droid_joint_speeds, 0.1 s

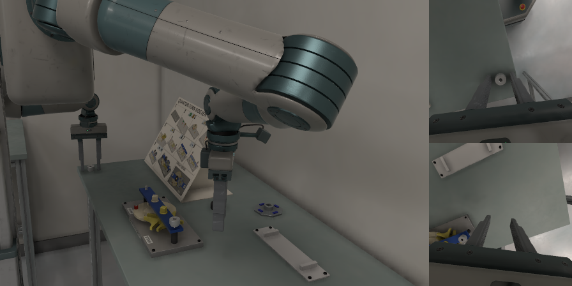R joints 72 59 -108 140 57 -76 -64, 354 -269 161, 0 0 -100, -49 -87 0, 52. L joints -39 30 29 118 40 -90 75, 197 536 16, 0 0 -100, -99 12 0, 48. Torso joints 936. Base. Camera -20 -1011 592, 41 86 -30, 91 -42 4

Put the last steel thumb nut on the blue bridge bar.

[0.00, 0.00, 0.00, 0.00, 0.00, 0.00, 0.00, 0.60, 0.01, -0.01, 0.00, 0.00, 0.00, -0.02, 0.04, 0.63, 0.000, 0.000, 0.000, 0.00]
